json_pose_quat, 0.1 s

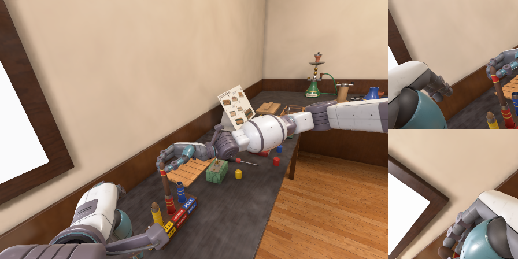R 749 16 242, -5 100 -7, 100 5 -1, 14, tips 22 40 154, 33 75 155, 9 74 155. L 647 228 265, 27 -37 -89, -86 32 -40, 119, tips 22 14 152, 30 -130 154, 6 -130 154. Base. Camera 327 346 592, 59 -70 -40, -79 -61 -10
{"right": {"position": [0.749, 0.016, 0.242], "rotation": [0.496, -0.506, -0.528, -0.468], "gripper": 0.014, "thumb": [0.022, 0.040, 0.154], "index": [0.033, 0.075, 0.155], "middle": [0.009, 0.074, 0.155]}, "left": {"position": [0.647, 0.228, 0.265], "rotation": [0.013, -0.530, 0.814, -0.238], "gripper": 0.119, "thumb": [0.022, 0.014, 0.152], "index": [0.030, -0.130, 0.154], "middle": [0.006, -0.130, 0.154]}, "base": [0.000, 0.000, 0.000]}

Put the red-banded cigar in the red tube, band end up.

{"right": {"position": [0.749, 0.017, 0.239], "rotation": [0.492, -0.505, -0.532, -0.469], "gripper": 0.000, "thumb": [0.022, 0.048, 0.152], "index": [0.033, 0.071, 0.154], "middle": [0.009, 0.072, 0.154]}, "left": {"position": [0.647, 0.228, 0.264]}}
